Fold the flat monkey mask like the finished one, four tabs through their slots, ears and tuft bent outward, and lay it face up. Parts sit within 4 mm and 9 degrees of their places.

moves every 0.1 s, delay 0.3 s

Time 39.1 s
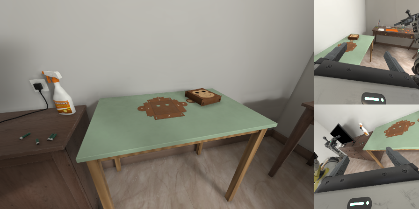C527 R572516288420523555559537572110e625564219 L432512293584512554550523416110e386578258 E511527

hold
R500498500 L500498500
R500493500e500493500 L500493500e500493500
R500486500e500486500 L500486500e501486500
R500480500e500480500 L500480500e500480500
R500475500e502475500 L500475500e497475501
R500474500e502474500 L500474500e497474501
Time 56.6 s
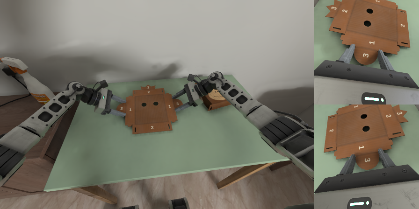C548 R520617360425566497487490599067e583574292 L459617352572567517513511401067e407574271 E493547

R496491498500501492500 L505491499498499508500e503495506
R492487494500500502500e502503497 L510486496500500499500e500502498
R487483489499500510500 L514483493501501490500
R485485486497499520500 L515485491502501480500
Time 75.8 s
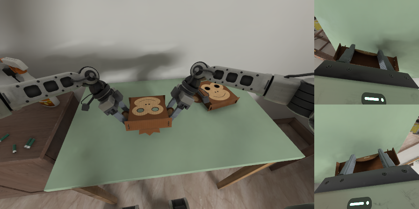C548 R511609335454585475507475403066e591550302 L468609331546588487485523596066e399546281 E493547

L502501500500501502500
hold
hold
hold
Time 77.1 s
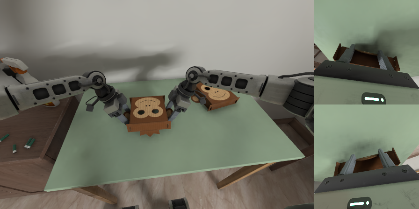C547 R510614340454588485507487401066e589551303 L467614335544590496485511598066e400547282 E493547

R500497501518498513500 L499497501521502489500
R500496500517497512500 L500496500520503490500
R500496499517497512500 L501495499519504490500
R500495497517496513500 L501494498520505491500
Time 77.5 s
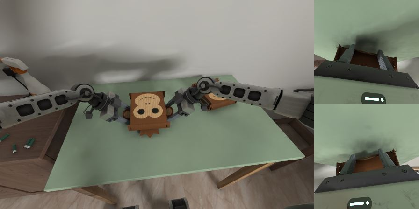C548 R510615343436576505507512401066e598555295 L467615338559578520485486598066e392552272 E493547

R500493496518495512500 L501493496520505491500
R500492495518494511500 L501492495521506492500
R499491494519494510500 L500492495521506494500
R500491493520494509500 L501492494521506495500
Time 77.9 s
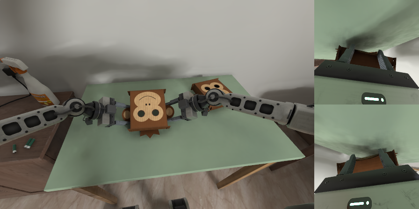C548 R510613343422559519507538408066e604560286 L467613338571560536487461591066e387559262 E493547

R500491493520494508500 L501491493522506496500
R500492492520493508500 L501491491522507496500
R501492491520493507500 L501492491521507497500
R501494493515495505500 L501495494516505498500
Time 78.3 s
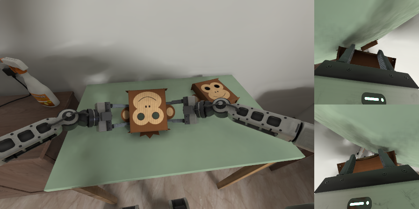C548 R510609340412540526506562422066e607568277 L467609336580540545489437577066e387568252 E493547

R501497496510497503500 L500497496511503499500
R501499499
hold
hold
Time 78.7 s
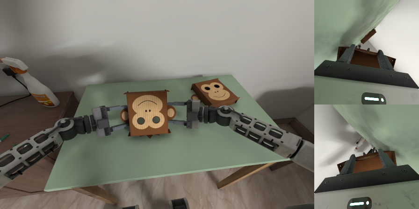C548 R510606337406524526504581441066e605576268 L468606332585523547491418557066e391577243 E493547

hold
hold
hold
R500501501
L500501500
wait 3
